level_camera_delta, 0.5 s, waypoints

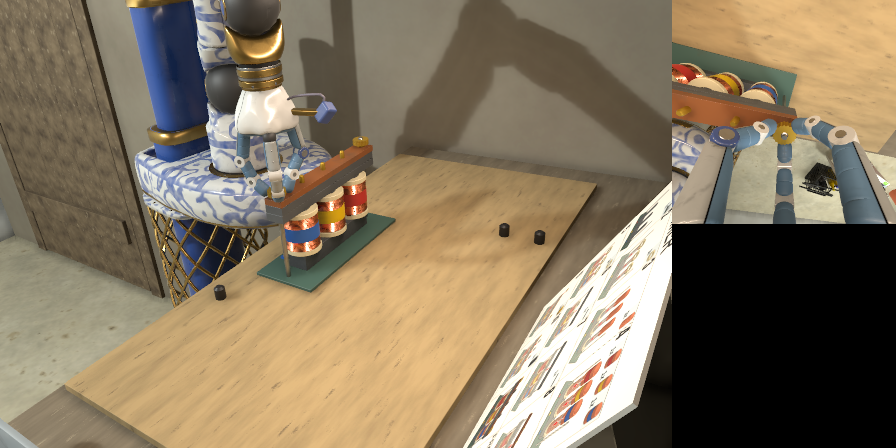R -115 326 761, 0 100 0, -78 0 -63, 21, tips 0 -18 147, 17 9 146, -16 10 146. Base. Camera 498, -4 46 89, 100 9 0

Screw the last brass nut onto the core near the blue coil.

R499499499500534500485t500521489i475490485m521483485 B500500500
